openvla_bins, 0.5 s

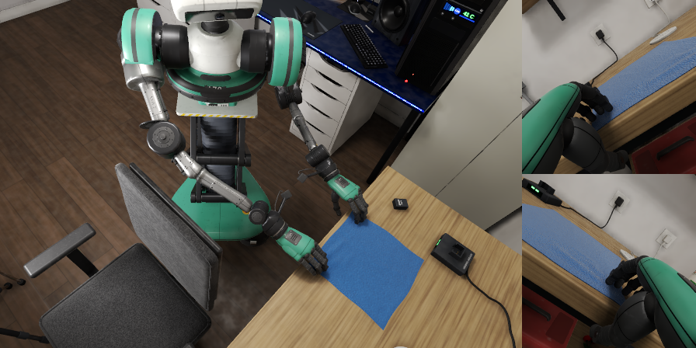R 152 255 960, 37 72 59, 73 16 -66, 64, tips 15 10 124, 21 86 125, 4 91 125, -12 85 122, -27 83 109. L 287 138 1059, 24 87 43, -61 -21 76, 62, tips 15 -10 124, 21 -85 125, 4 -90 126, -12 -84 122, -27 -82 111. Camera 1758, 9 -57 -82

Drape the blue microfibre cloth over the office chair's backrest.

126 124 127 128 128 128 141 128 132 128 128 124 128 128 128 128 128 124 128 128 121 128 125 124 127 128 128 128 135 128 122 128 128 132 128 128 128 127 128 132 128 128 124 128
